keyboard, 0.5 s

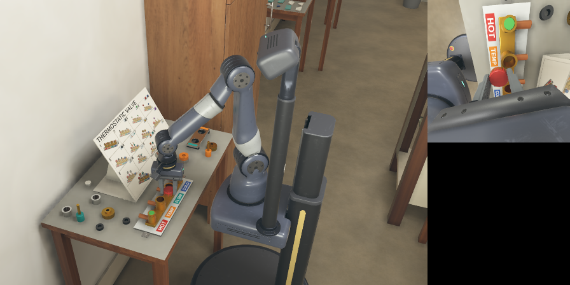R -139 1121 1222, 0 100 1, -99 0 11, 37. Base. Camera 1218, 2 59 81, 100 -3 0

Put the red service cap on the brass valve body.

> a45 f8 s66 q44 x9
